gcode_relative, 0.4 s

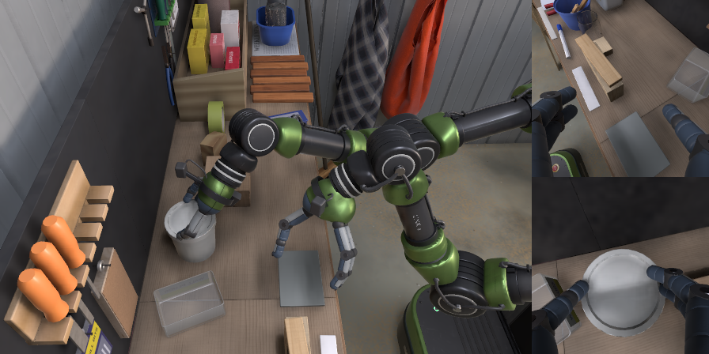R 897 -22 116, 56 -14 -81, -16 -98 6, 74, tips 0 -46 145, 12 38 147, -12 53 145. L 670 122 157, 33 59 -74, 82 -57 -8, 100, tips 0 59 145, 12 -58 147, -12 -58 147. Camera 747 500 779, -1 -69 -73, -100 2 -1

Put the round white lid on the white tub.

T1 G91 G1 X0.2 Y0.2 Z21.3 A0.0 B0.0 C0.0 S59.2
T2 G91 G1 X0.9 Y0.1 Z-0.7 A0.0 B0.0 C0.0 S100.4
